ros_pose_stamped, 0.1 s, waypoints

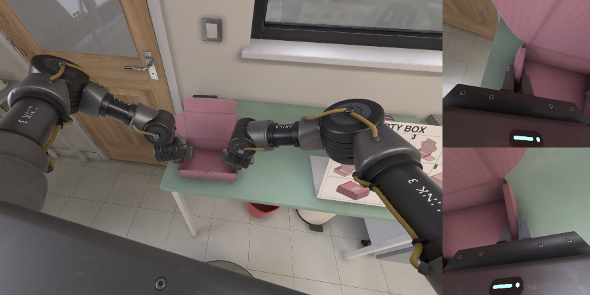R 557 70 882, 49 9 -87, 19 -98 0, 9. L 531 278 896, 56 10 -82, 19 -98 1, 10. Base. Camera 121 18 1534, 58 15 -80, 25 -97 0
right_pose: {position: {x: 0.5568, y: 0.0696, z: 0.8825}, orientation: {x: -0.962, y: -0.092, z: -0.256, w: 0.024}}
right_gripper: {position: 0.0091}
left_pose: {position: {x: 0.5307, y: 0.2782, z: 0.8963}, orientation: {x: -0.951, y: -0.094, z: -0.295, w: 0.022}}
left_gripper: {position: 0.0105}
base: {forward: 0.0000, left: 0.0000, turn_left: 0.000}

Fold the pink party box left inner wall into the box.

right_pose: {position: {x: 0.5576, y: 0.0698, z: 0.8806}, orientation: {x: -0.957, y: -0.098, z: -0.272, w: 0.026}}
right_gripper: {position: 0.0000}
left_pose: {position: {x: 0.5310, y: 0.2823, z: 0.8834}, orientation: {x: -0.953, y: -0.093, z: -0.286, w: 0.030}}
left_gripper: {position: 0.0081}
base: {forward: -0.0003, left: 0.0000, turn_left: 0.001}
